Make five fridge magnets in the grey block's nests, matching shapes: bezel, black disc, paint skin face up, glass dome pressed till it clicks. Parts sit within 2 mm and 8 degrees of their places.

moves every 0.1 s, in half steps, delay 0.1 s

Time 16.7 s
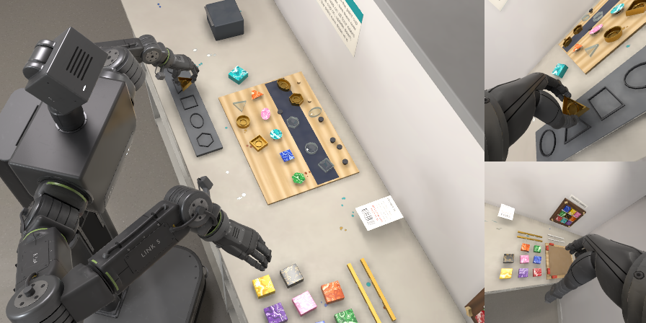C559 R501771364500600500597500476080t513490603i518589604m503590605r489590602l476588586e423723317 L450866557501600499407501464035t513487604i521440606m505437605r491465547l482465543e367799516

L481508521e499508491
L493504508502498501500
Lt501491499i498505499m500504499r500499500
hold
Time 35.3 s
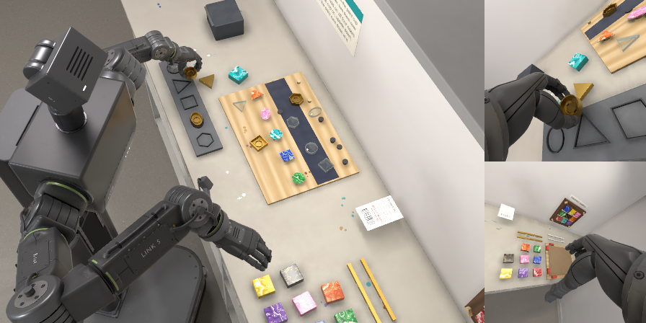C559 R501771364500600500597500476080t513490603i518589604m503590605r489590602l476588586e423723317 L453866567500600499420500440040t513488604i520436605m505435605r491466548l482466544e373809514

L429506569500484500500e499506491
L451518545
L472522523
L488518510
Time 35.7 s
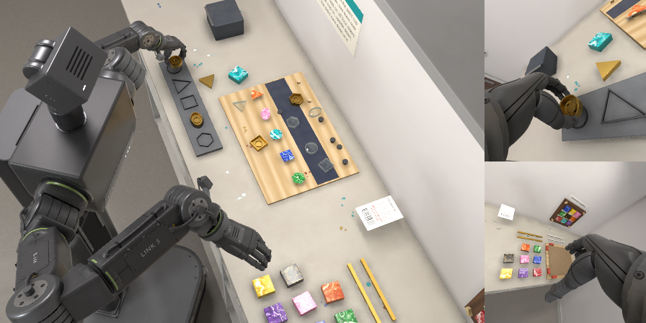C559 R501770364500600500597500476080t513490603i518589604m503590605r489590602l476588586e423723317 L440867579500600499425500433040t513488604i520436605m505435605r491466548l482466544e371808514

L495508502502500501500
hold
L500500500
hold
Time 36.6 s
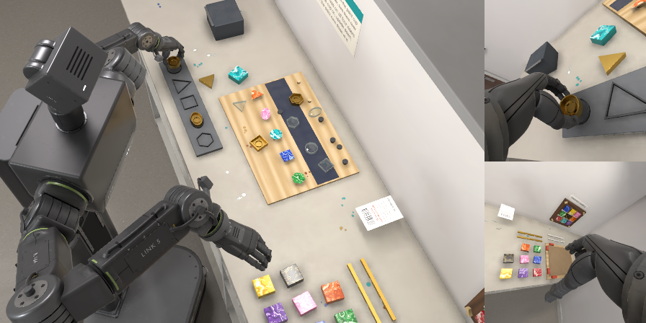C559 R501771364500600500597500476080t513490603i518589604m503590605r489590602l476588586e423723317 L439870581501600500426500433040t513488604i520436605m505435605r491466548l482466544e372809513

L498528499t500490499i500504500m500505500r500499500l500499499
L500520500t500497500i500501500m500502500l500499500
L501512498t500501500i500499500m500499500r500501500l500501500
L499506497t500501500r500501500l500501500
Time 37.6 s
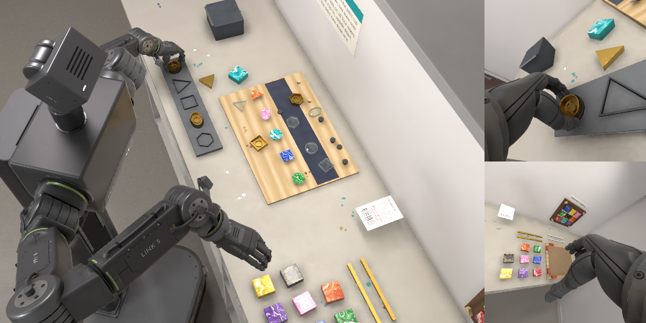C559 R501771364500600500597500476080t513490603i518589604m503590605r489590602l476588586e423723317 L439875581502600499426500432048t512492604i520431605m505431605r492466548l482466543e373811513

Lt500499500m501499500r500500503
Ll500500502
Lr500500502l500500501
L502488501t500501500i500499500m500499500r500500502l500500501
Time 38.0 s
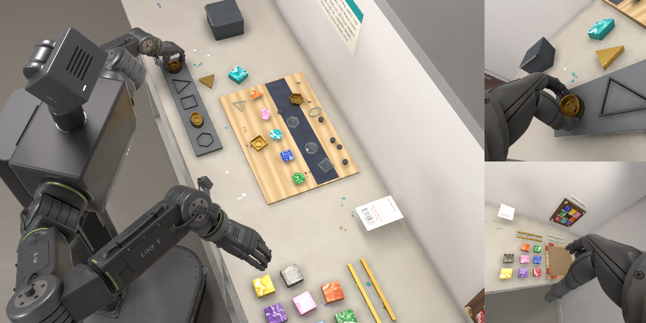C559 R501771364500600500597500476080t513490603i518589604m503590605r489590602l476588586e423723317 L439875581502600499426500432048t512491604i520431605m505430605r492466552l482468547e373811513

L505468498t500501500l500500501
L527456491500502500500r500500502l500500501
L559456480500506500500l500500502
L592468467500512500500r500500502
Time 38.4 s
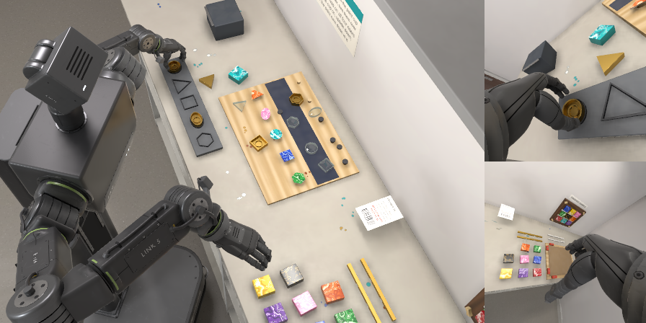C559 R501771364500600500597500476080t513490603i518589604m503590605r489590602l476588586e423723317 L441871580501600499426500433050t512492604i520430605m505429605r492466554l482468549e373810513

L616482459500514500500r500500501
L629490455500514500500
L633496455500514500500
L636496453502514501500
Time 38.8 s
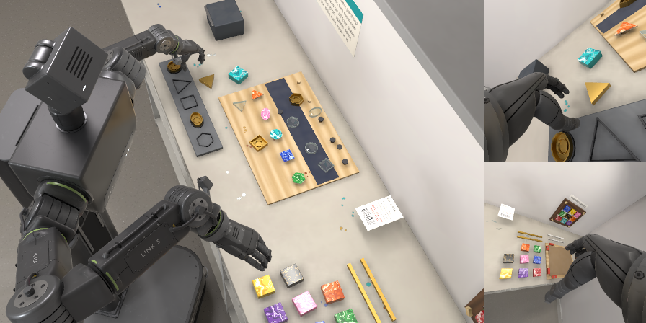C559 R501771364500600500597500476080t513490603i518589604m503590605r489590602l476588586e423723317 L459868574501600498422500438050t512492604i520430605m505429605r492466555l482467550e379814517

L636498453503516499500
L636496452503516499500
L634496451501516498500
L634496451500514500500
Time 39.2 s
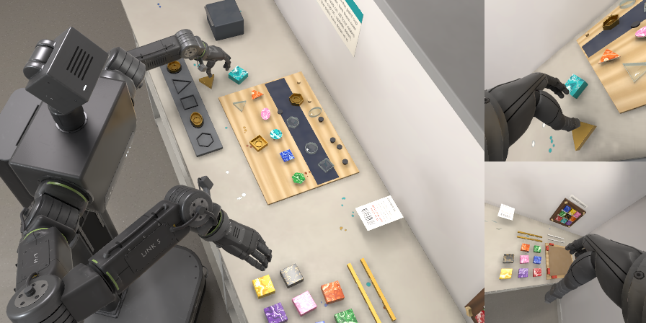C559 R501771364500600500597500476080t513490603i518589604m503590605r489590602l476588586e423723317 L484868565501600499416500446050t512492604i520430605m505429605r492466555l482467550e395821523

L634498453500514500500
L634496453500514500500
L634496453501516498500
L634496453501516498500
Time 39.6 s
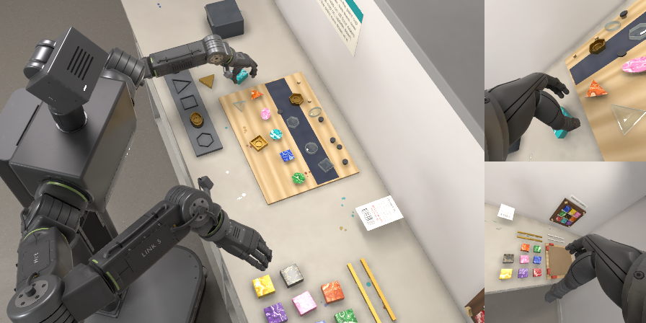C559 R501771364500600500597500476080t513490603i518589604m503590605r489590602l476588586e423723317 L505868558500600499412500453050t512492604i520430605m505429605r492466555l482467550e413825527

L634496453501516498500
L634496453502514501500
L634496453502514501500
L626500456501514498500
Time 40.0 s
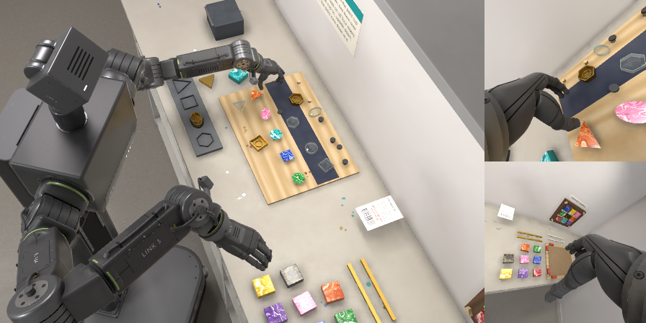C559 R501771364500600500597500476080t513490603i518589604m503590605r489590602l476588586e423723317 L525868551500600500409499459050t512492604i520430605m505429605r492466555l482467550e427825528

L612506459501514498500
L585518468
L554528478501506498500
L526530488
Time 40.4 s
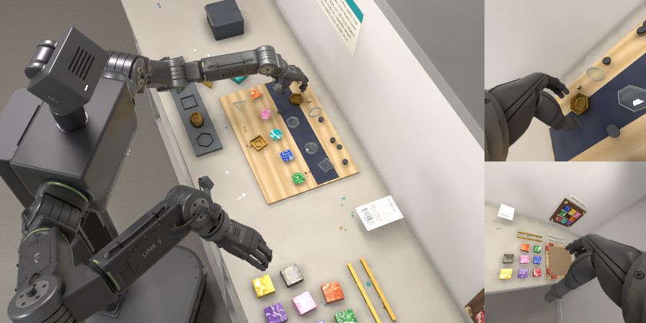C559 R501771364500600500597500476080t513490603i518589604m503590605r489590602l476588586e423723317 L542870545499600500406499465050t512492604i520430605m505429605r492466555l482467550e445824525

hold
L501510498
hold
hold
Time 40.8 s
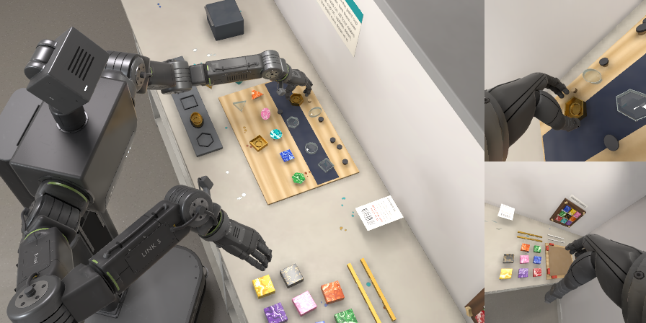C559 R501771364500600500597500476080t513490603i518589604m503590605r489590602l476588586e422723317 L544873544500600500406500466050t512492604i520430605m505429605r492466555l482467550e449824523

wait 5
L496496499
hold
hold
hold
L496506499
L497512497500502500500
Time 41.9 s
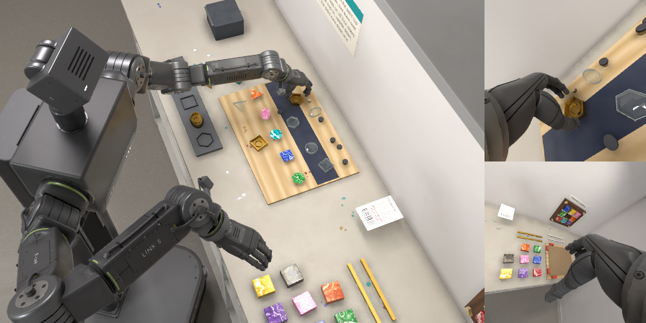C559 R501771364500600500597500476080t513490603i518589604m503590605r489590602l476588586e422723317 L544873544500600500406500466050t512492604i520430605m505429605r492466555l482467550e448824523

L495518496
L496516499t500497500i500503500m500503500
L496512499t500495500i500505500m500505500
L498506499t500495500i500505500m500505500
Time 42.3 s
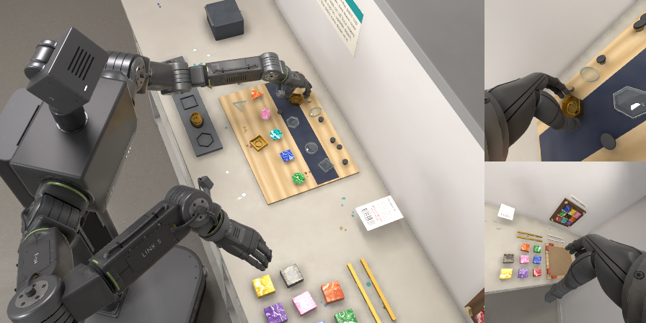C559 R501771364500600500597500476080t513490603i518589604m503590605r489590602l476588586e422723317 L544875544500600500406500467049t512492605i520430605m505430605r492466555l482467550e448825523

L498502499t500495500i500505500m500505500
Lt500499500i500505500m500505500
Lt500499500i500501500m500501500
Lt501493499i499502499m500502499r500500499l501500499
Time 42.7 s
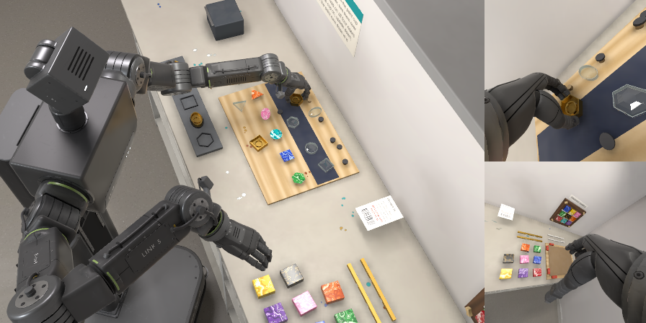C559 R501771364500600500597500476080t513490603i518589604m503590605r489590602l476588586e422723317 L544876544500600500406500467041t512489605i520436605m505436606r492466555l482467550e449825523

Lt501488498i499503499m500503498r500500497l501500498
Lt501487498i499505499m500505498
Li500507500m500506499l501500498
Lr500500498l501500498
L498486499r500500498
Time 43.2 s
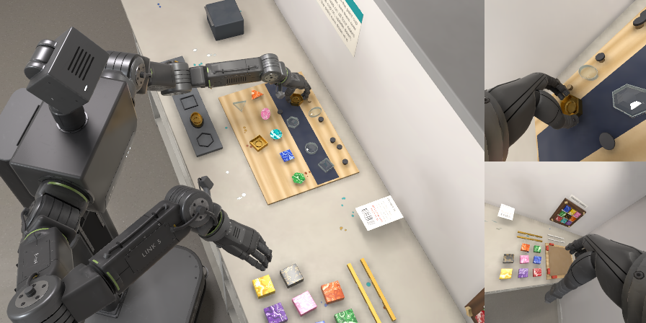C559 R501771364500600500597500476080t513490603i518589604m503590605r489590602l476588586e422723317 L544877544500600500406500467039t513487604i520435605m505435605r492466553l483467548e449825523

L496466499r500500498l500500498
L484446492500502500500
L462436481500508500500r500500498l500500498
L438446467500520500500
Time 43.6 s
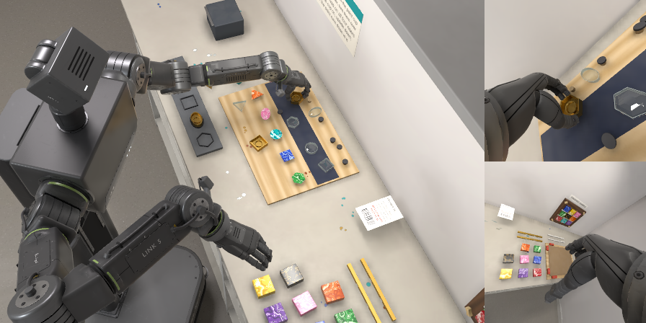C559 R501771364500600500597500476080t513490603i518589604m503590605r489590602l476588586e422723317 L544873544500600500406500467039t513487604i520436606m506435605r492466551l483467546e447825524

L418464456500532500500
L400482447500542500500r500499498l500499499
L388492440500548500500
L378498434497552501500
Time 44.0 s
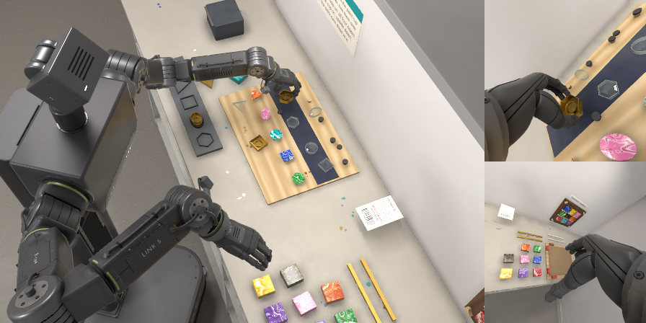C559 R501771364500600500597500476080t513490603i518589604m503590605r489590602l476588586e422723317 L530866537501600501401501483039t513487604i520436606m506435605r492466548l482467544e430824529

L372500432497552501500
L368500430497552501500
L368500430499552502500r499499499l500499499
L368498430500554500500
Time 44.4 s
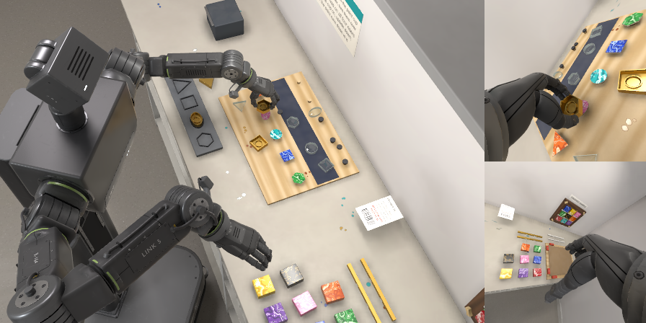C559 R501771364500600500597500476080t513490603i518589604m503590605r489590602l476588586e423723317 L513866528501600500400501508039t513487604i520436606m506435605r492466548l482466543e416821532

L368498430500554500500e396452503
L368498430498552499500e399446500
L370500431497552501500e405444496
L378500434497550501500e413458482
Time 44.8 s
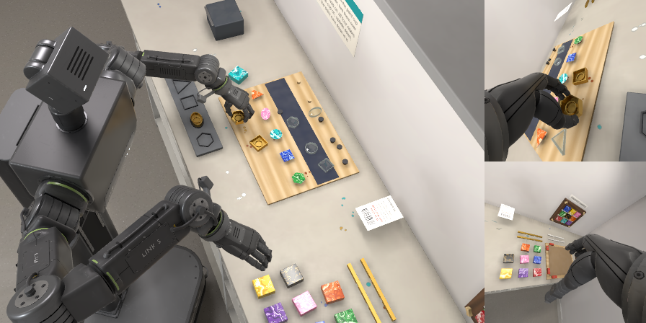C559 R501771364500600500597500476080t513490603i518589604m503590605r489590602l476588586e423723317 L493866517501600501407501536039t513487604i520436606m506435605r491465547l482465543e398814533

L393500444499546502500e424480464
L418506456500536500500e441498458
L443520470e460504463
L466524483e478506474
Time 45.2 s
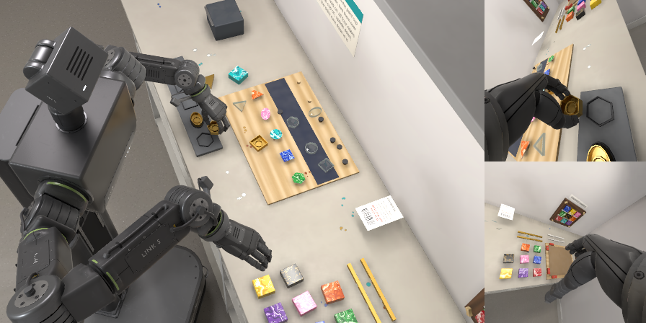C559 R501771364500600500597500476080t513490603i518589604m503590605r489590602l476588586e423723317 L476866508501600501419500558039t513487604i520436606m506435605r491465547l482465543e385809528

L482520491497504501500e491504486
hold
hold
hold
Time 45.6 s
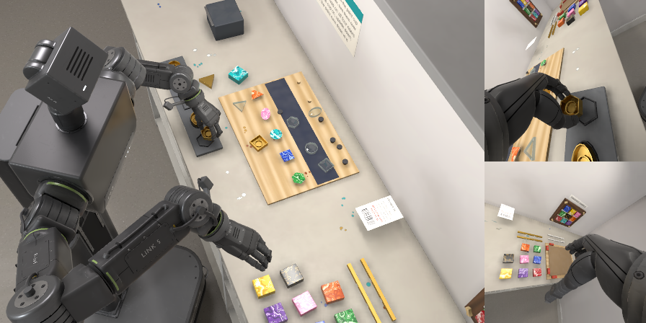C559 R501771363500600500597500476080t513490603i518589604m503590605r489590602l476588586e423723317 L472869505501600500422501562039t513487604i520436606m506435605r491465547l482465543e382810525

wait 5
L499500502
hold
hold
hold
L488502498e491502490
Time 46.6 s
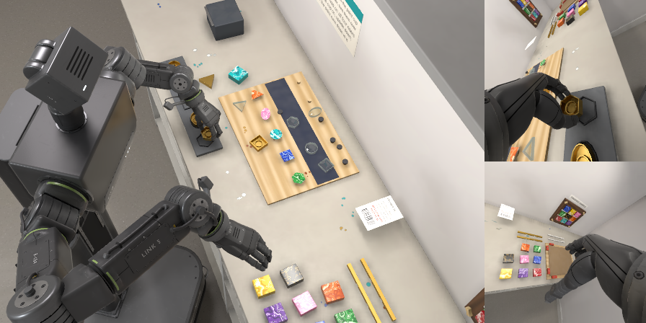C559 R501771363500600500597500476080t513490603i518589604m503590605r489590602l476588586e423723317 L472869505501600500422501562039t513487604i520436606m506435605r491465547l482465543e383810525

L479506494497500501500e483506478
L477514493e484512470
L483522494e488518470
L491524495497500501500e496518477
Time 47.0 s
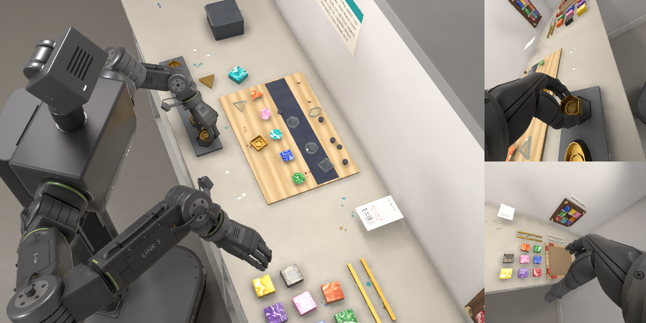C559 R501771364500600500597500476080t513490603i518589604m503590605r489590602l476588586e423723317 L469871505500600499422501562039t513487604i520436606m506435605r491465547l482465543e381811523

L495524496t500491499i499505499m500504499r500499500
L498516499t500497500i500502500m500502500
Lt500501500i500499500m500499500r500501500
L499504502t500501500i500498500r500501500
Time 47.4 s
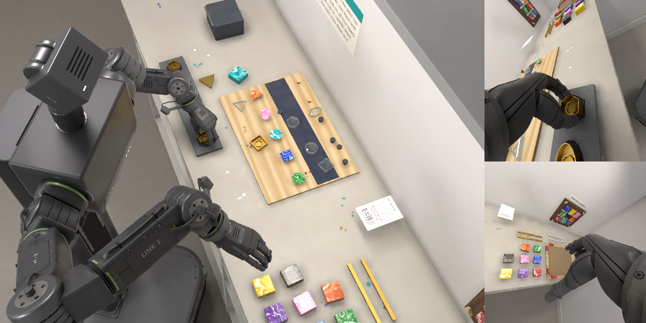C559 R501771363500600500597500476080t513490603i518589604m503590605r489590602l476588586e423723317 L468875504500600498422501562041t513488604i520435606m506435605r491464547l482465543e380813520

Lt500502500i500498500m500498500
L498500499t500502500i500498500m500497500
Lt500502500i500497500
Lt500501500i500497500r500500503l500501501
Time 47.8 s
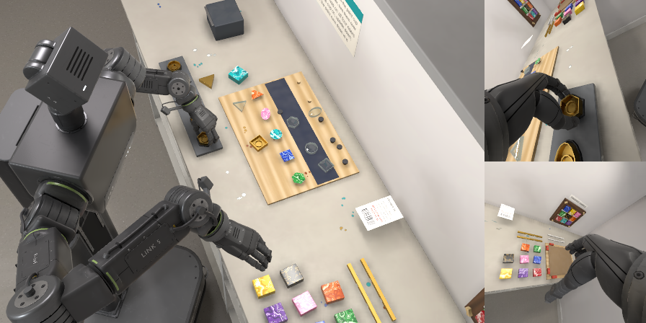C559 R501771363500600500597500476080t513490603i518589604m503590605r489590602l476588586e423723317 L468875504500600498422501562045t513490604i520433606m506432605r491465547l482465543e381813520

Lr500501503l500501504
Lr500501506
hold
Li500501500l501501504
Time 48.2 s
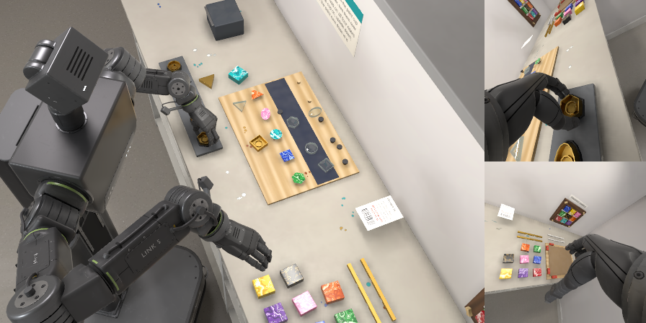C559 R501771363500600500597500476080t513490603i518589604m503590605r489590602l476588586e423723317 L468875504500600498422501562047t513491604i520430606m506431605r492466552l482467546e380813520

Lr500500502
L502488501t500501500i499499500m500498500r500500502
L506468500
L529456498501504498500
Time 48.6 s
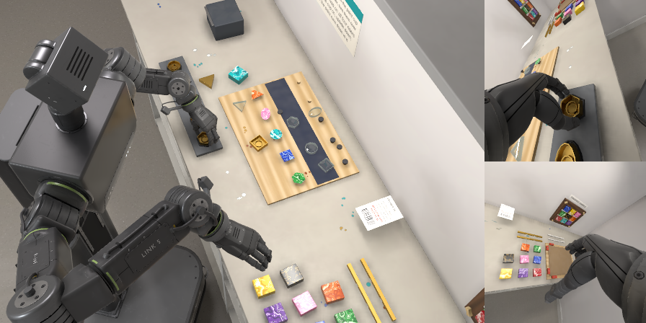C559 R501771363500600500597500476080t513490603i518589604m503590605r489590602l476588586e423723317 L469874504500600498422501562048t513491604i520430606m506430605r492466555l482468550e381813520

L562458494501510498500
L598470490501516498500
L624482490502518501500
L637490490502520501500
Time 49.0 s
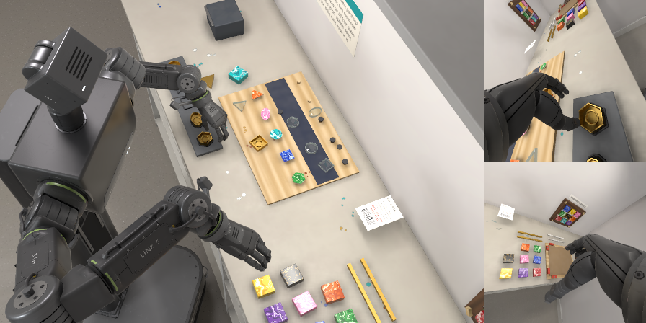C559 R501771363500600500597500476080t513490603i518589604m503590605r489590602l476588586e423723317 L481868503500600498426501567049t513491604i519430606m506429605r492466555l482468550e393816527

L641494490503520499500e656534534
L635500490503520499500e648528521
L622506489503518497500
L595516492503514499500
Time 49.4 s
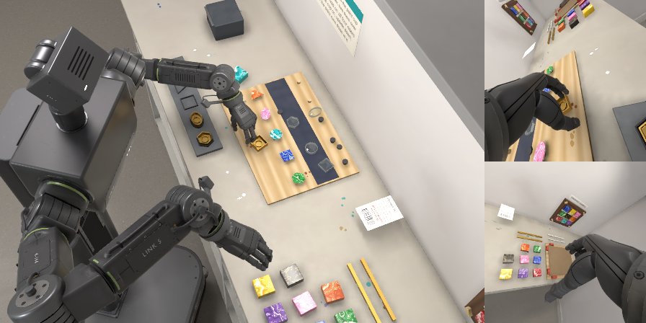C559 R501771364500600500597500476080t513490603i518589604m503590605r489590602l476588586e423723317 L501868501499600499433500574049t513491604i519430606m506429605r492466555l482468550e412821531

L560528495
L529530496
hold
hold
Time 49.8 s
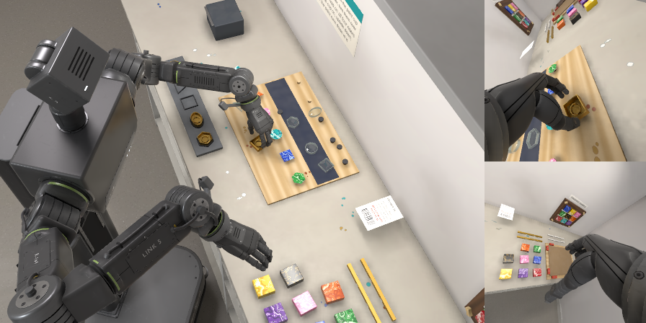C559 R501771364500600500597500476080t513490603i518589604m503590605r489590602l476588586e423723317 L511872501499600500437499577049t513491604i519430606m506429605r492466555l482468550e426823531

L498502499
hold
hold
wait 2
L498506499
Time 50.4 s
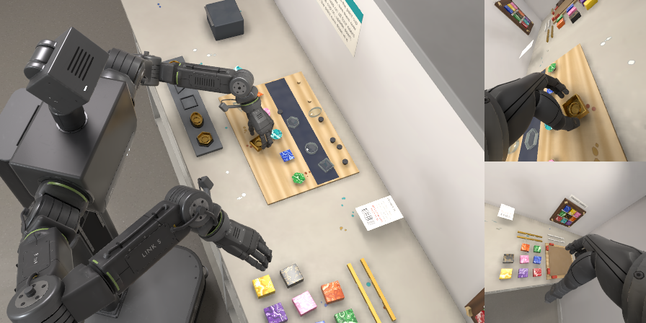C559 R501771364500600500597500476080t513490603i518589604m503590605r489590602l476588586e423723317 L512873501500600500437500577049t513491604i519430606m506429605r492466555l482468550e426823530

L500514500
L500518500
L500518500t500497500i500501500m500503500
L500514500499498497500t500495500i500503500m500505500
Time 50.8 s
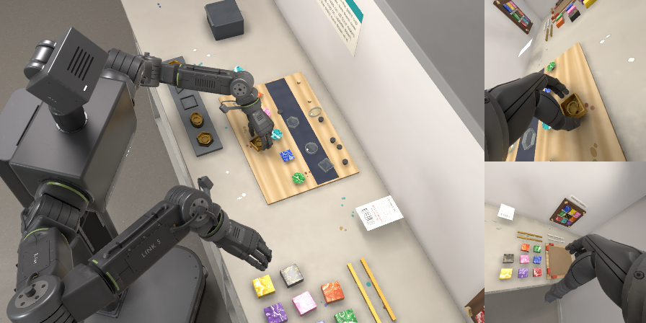C559 R501771364500600500597500476080t513490603i518589604m503590605r489590602l476588586e423723317 L512875501500600500437500577049t513491604i519430606m506430605r492466555l482468550e426824530

Lt500495500m500505500
Lt500495500i500504500m500505500
L498500499500500500500t500496500i500505500m500505500
Lt500501500i500505500m499500500
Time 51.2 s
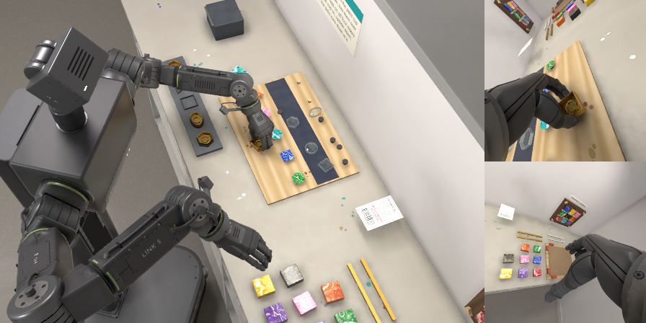C559 R501771364500600500597500476080t513490603i518589604m503590605r489590602l476588586e423723317 L512877501501600500436501577040t513487605i519434606m506435606r492466555l482468550e426824529

Lt500501500i500501500m499501500
Lt500494499i500502499m500503499
Lt501488499i500504499m500506499r500500498l500499498
Lt501486498i500505499m500506498l501500498
Lr500500497l501500498
L497488501i500506499m500507498l500500498
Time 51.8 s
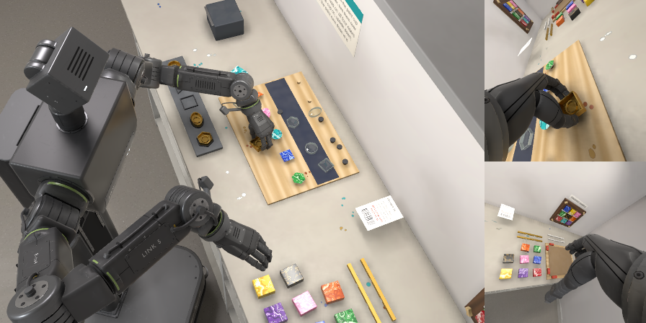C559 R501771364500600500597500476080t513490603i518589604m503590605r489590602l476588586e423723317 L512877501500600500436500577038t513486604i520435605m505436605r492466554l483467548e426824529

L496466500r500500498l500500498
L486448508500498500500r500500498l500500498
L469438520500492500500
L454446530500484500500r500500498l500499498
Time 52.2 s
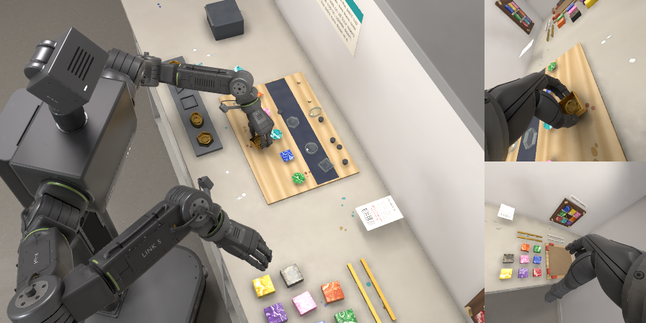C559 R501771364500600500597500476080t513490603i518589604m503590605r489590602l476588586e423723317 L512873501500600500436500577038t513486604i520436605m506436605r492466551l482467546e425823530

L451464533500470500500
L445482537500460500500r500499498
L439492543500454500500
L428498549500450500500e400502466
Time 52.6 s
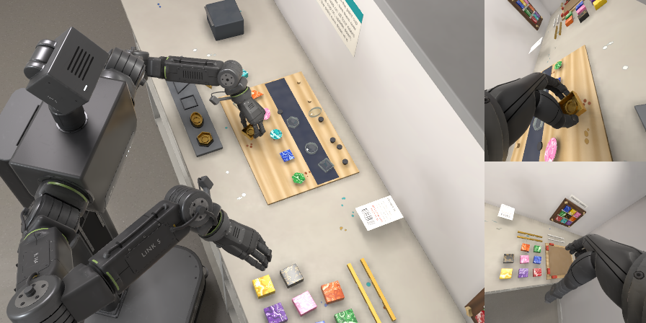C559 R501771364500600500597500476080t513490603i518589604m503590605r489590602l476588586e423723317 L505866506500600500426501568038t513486604i520436605m506436605r492466549l482466544e416821532

L423498556500450500500e396500458
L418500557502450501500t501487498r500499499l500499499
L418500558502450501500
L418500557502450501500
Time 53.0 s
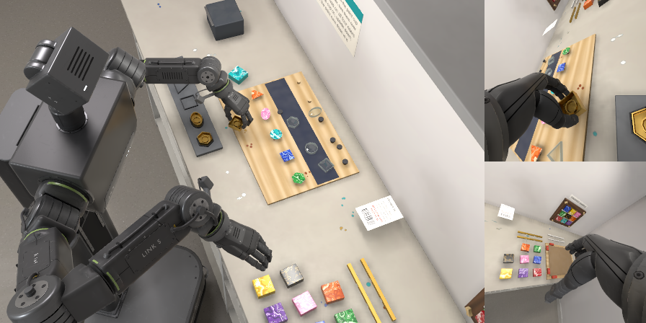C559 R501771364500600500597500476080t513490603i518589604m503590605r489590602l476588586e423723317 L492866515501600500409501542038t513486604i520436605m506436605r492465548l482466543e395820524

L418500557500450500500
L420500557500450500500r499499499
L418500557500450500500
L418500557502450501500
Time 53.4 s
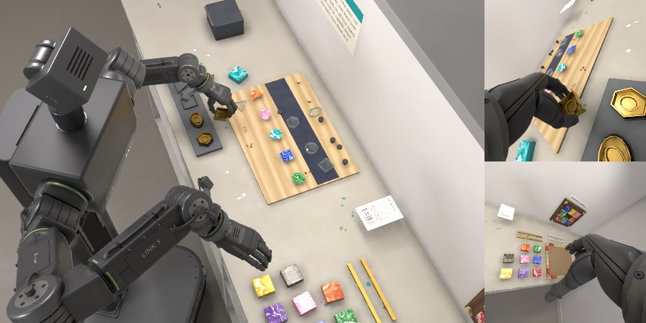C559 R501771364500600500597500476080t513490603i518589604m503590605r489590602l476588586e423723317 L481866523501600500402501519038t513486604i520436605m506436605r492465547l482465543e385819518

L418500557502450501500
L418500557500450500500
L420500557500450500500
L426500553500454500500
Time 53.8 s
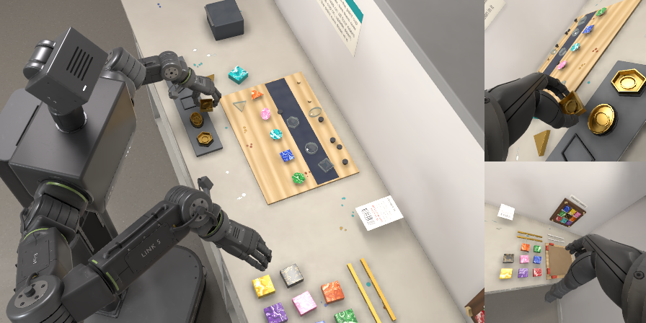C559 R501771363500600500597500476080t513490603i518589604m503590605r489590602l476588586e423723317 L466866534501600500401501488038t513486604i520436605m506436605r491464547l482465543e373816505

L438502545500458500500
L453508533502466501500
L465520523
L477524515
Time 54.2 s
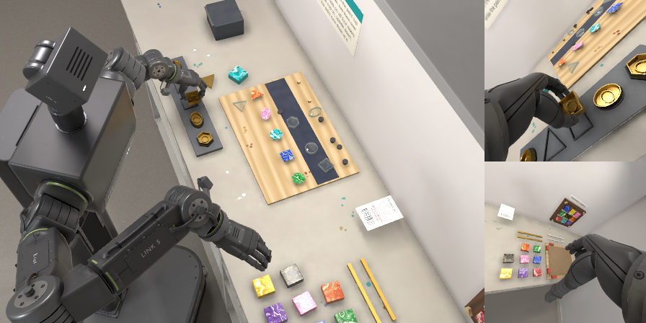C559 R501771363500600500597500476080t513490603i518589604m503590605r489590602l476588586e423723317 L457867540501600500406501466038t513486604i520436605m506436605r491464547l482465543e370815498

Le496494500
hold
hold
Lt502487498
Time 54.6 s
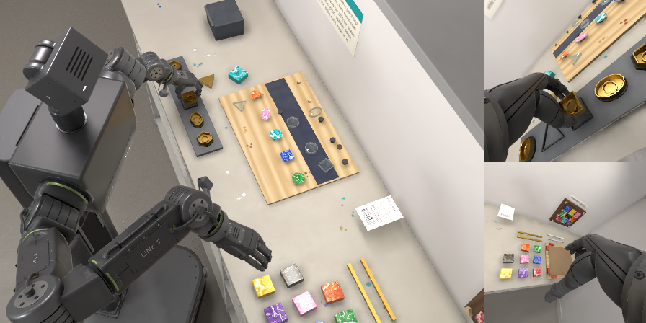C559 R501771363500600500597500476080t513490603i518589604m503590605r489590602l476588586e423723317 L455869542501600501407501464038t513486604i520436605m506436605r491464547l482465543e369815497

hold
hold
hold
L496510505497500501500
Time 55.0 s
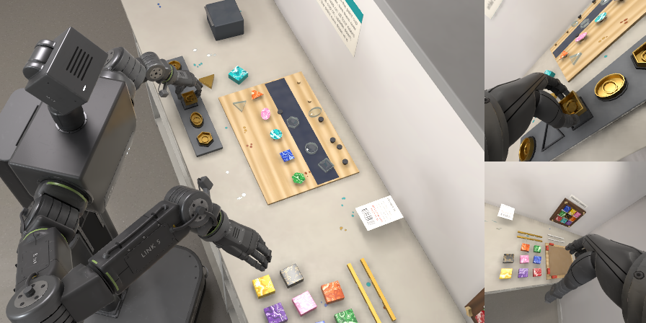C559 R501771363500600500597500476080t513490603i518589604m503590605r489590602l476588586e423723317 L455869542501600501407501464038t514486605i520436605m506436605r491464547l482465543e369815498

L491522507
L491530507
L494532504499500502500t501490498i499505499m500505499
L497524501t500497500i500502500m500502500
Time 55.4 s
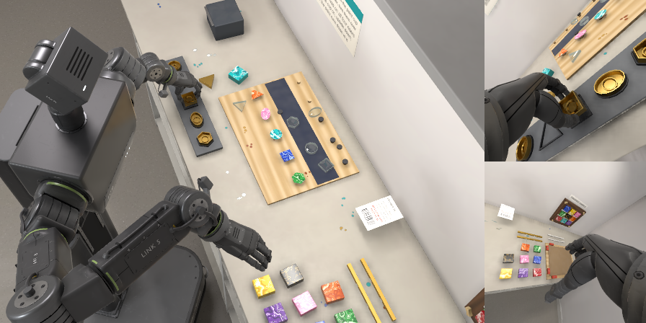C559 R501771363500600500597500476080t513490603i518589604m503590605r489590602l476588586e423723317 L454872543500600500407500464038t514486605i520436605m506436605r491464547l482465543e369815498

Lt500501500i500499500m500499500
Lt500501500m500499500
L498502499t501502500i500498500m500498500
Li500497500m500497500
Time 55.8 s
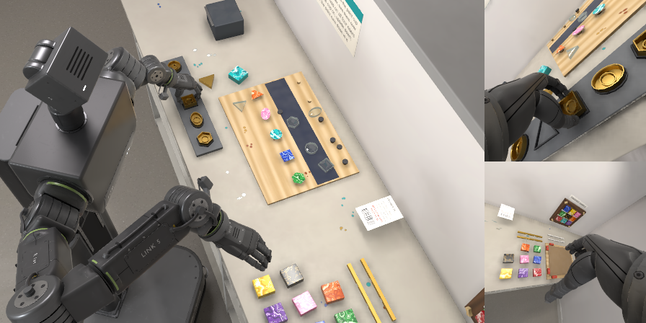C559 R501771363500600500597500476080t513490603i518589604m503590605r489590602l476588586e423723317 L454875543499600500407499464041t513488605i520434605m506434605r491464547l482465543e370816498

Lt500502500i500497500
Lr500502502l500500502
Lt499501500r501503503l500501503
Lr500501505l500502505
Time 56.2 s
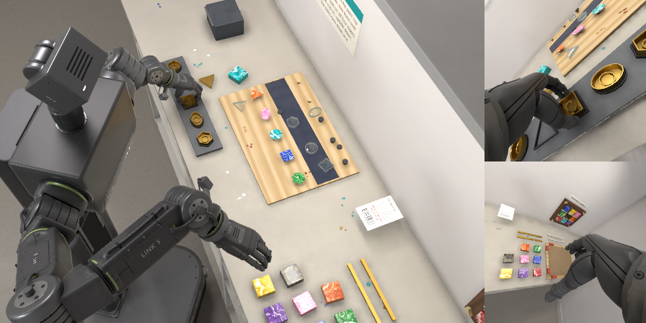C559 R501771363500600500597500476080t513490603i518589604m503590605r489590602l476588586e423723317 L454875543499600500407499464045t514490605i520432605m506432605r491465548l482465543e370816498

Lr500500503
Lr500501503l500500502
Lr500500502l501500501
L499492502r500500502l501500501
L499480502
